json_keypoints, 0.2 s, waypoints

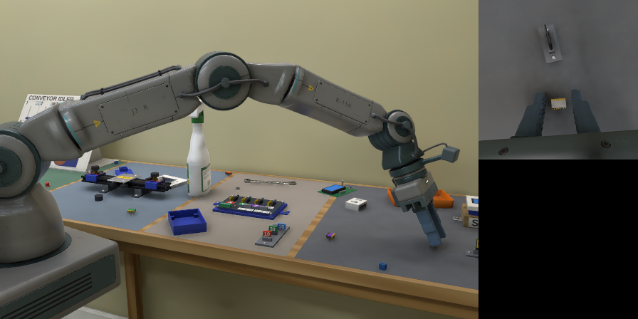R 547 -601 26, 1 -45 -89, -100 0 0, 31. Base. Camera -357 -737 382, 81 53 -23, 55 -84 -1
{"arm": {"points": [546.2, -547.1, 132.5, 572.1, -601.4, 25.7, 521.5, -601.5, 25.4]}, "base": [0.0, 0.0, 0.000]}

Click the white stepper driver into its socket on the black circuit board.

{"arm": {"points": [546.1, -546.9, 127.6, 572.2, -601.3, 20.8, 521.5, -601.5, 20.6]}}
